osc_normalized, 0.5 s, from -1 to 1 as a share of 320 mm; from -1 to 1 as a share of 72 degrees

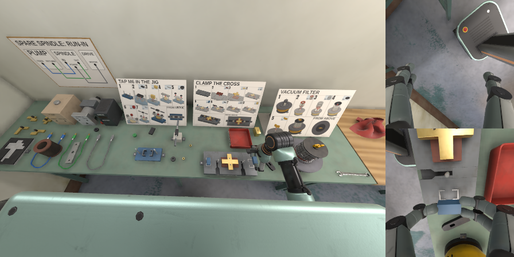R 358 -323 932, 0 0 -100, 100 0 0, 34, tips 0 -27 129, 12 24 130, -12 25 131. L 108 329 833, 0 0 -100, -64 -77 0, 126, tips 0 75 145, 12 -74 147, -12 -74 147. Base. Camera 120 0 1609, 54 2 -84, 3 -100 0

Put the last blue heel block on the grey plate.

[-0.002, 0.008, -0.079, 0.000, 0.002, 0.011, 0.69, 0.000, 0.000, 0.000, 0.000, 0.000, 0.000, 0.000, 0.000, 0.000, 0.000, 0.002, -0.001, 0.000, 0.000, 0.000, -1.00, 0.000, 0.000, 0.000, 0.000, 0.000, 0.000, 0.000, 0.000, 0.000, 0.000, 0.000, 0.000]
